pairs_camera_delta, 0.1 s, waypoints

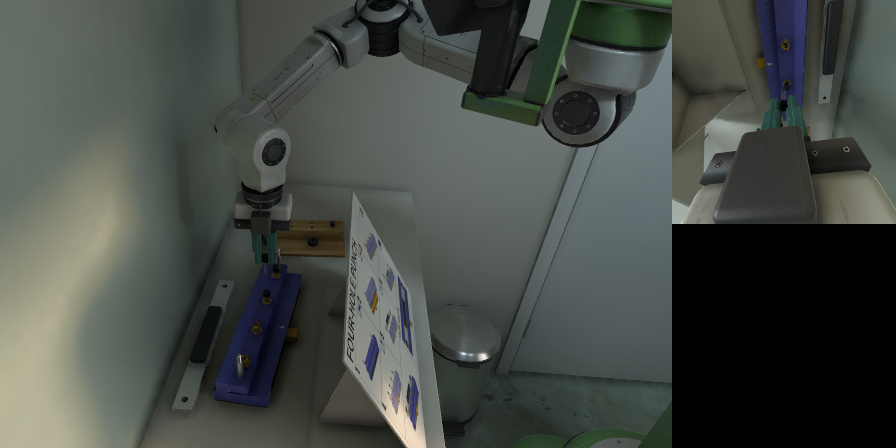R -130 57 912, -5 82 57, -100 -4 -3, 13. Base. Camera 769, 5 -82 -57

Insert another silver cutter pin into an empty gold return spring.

position x=-12 y=+39 z=-26 rotation rx=+0.2 ry=-1.1 rz=-0.2 grip=-13 | base forward=+0 left=+0 turn_left=+0.0
